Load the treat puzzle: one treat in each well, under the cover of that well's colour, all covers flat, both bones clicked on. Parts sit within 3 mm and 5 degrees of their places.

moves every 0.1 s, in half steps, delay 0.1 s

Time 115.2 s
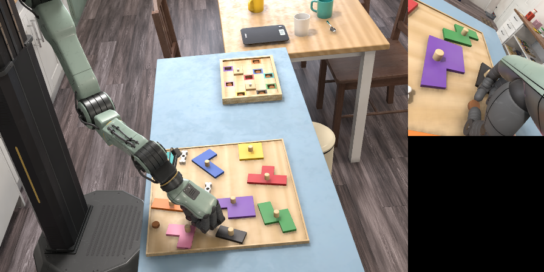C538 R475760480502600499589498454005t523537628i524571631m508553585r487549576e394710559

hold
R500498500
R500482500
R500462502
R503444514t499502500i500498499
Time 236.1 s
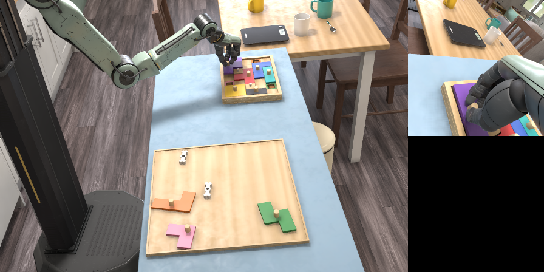C538 R497749689501600508568494573006t519543648i531566650m507569649r487552568e404714623

R500510498
R500508498
hold
hold
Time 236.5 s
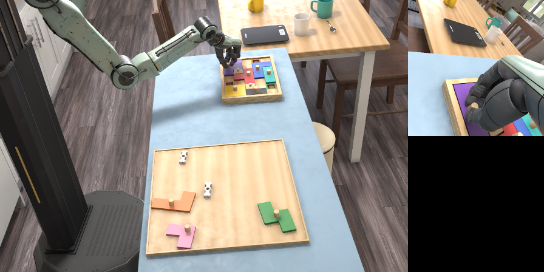C538 R497750689501600509568493573006t519543648i531566650m507569649r487552568e404715623

Rt500504499i499497499m500498500
Rt500501500i500499500m500499500
Rt500499500i500501500m500501500
hold
Rt500499500i500501500m500501500
Rt500499500i500501500m500501500
Rt500495500i500504500m500504500
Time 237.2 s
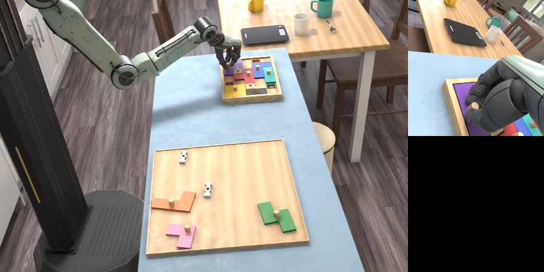C538 R497751689501600509568493573009t519541649i531568650m507571650r487552568e404715623

Rt500492500i500510500m500508500r500498505
Rt501492500i499509500r500497508
Rt501493500i499505500m501502500r500497508
R498492500r500499506
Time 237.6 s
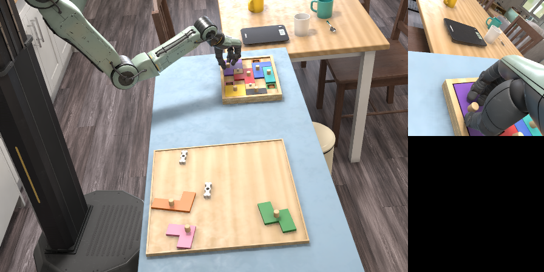C538 R497751689501600509568493573025t520534648i531577650m508578650r487549575e404715623

R498476500r500500504
R499460488500504500500t500502500
R495452460498512500500t500504501
R488456431498522500500t500504500r500500501
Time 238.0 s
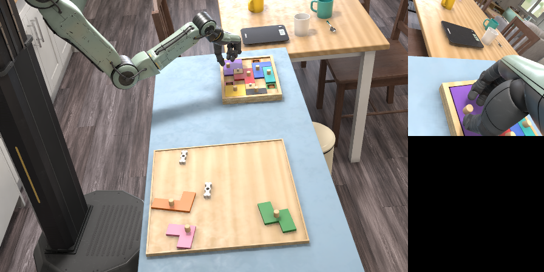C538 R497743685501600508571493570025t520533649i530577650m508577649r487549579e403715622

R484470413500528500500
R484484403498530500500
R483496399498532502500
R483500397498534502500
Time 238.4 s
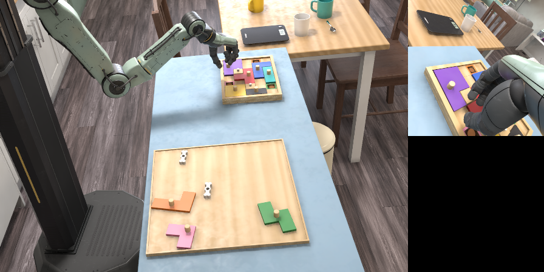C538 R493738664503600508585493552022t520536648i530577650m508577649r487549580e394720614

R483500395496536502500
R481500395496536502500
R481502395498534502500
R483502395498534502500
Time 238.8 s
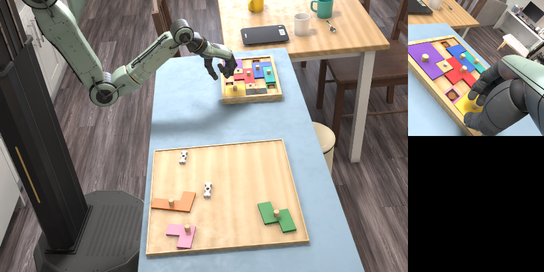C538 R489738641504600506596494527022t520536648i530577650m508577649r487549580e385723608

R483502395496534502500
R483502395496534502500
R483502395498536500500
R483502395498536500500
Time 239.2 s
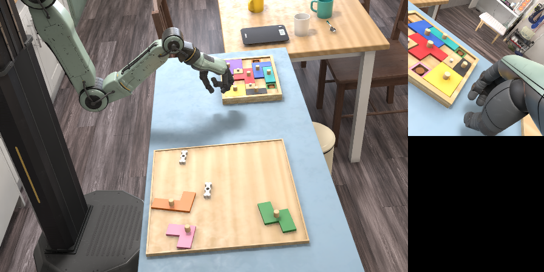C538 R486738617505600505600495501022t520536648i530577650m508577649r487549580e378725604

R483500395496534502500
R483500395496534502500
R483500395498536502500
R483502395498536502500
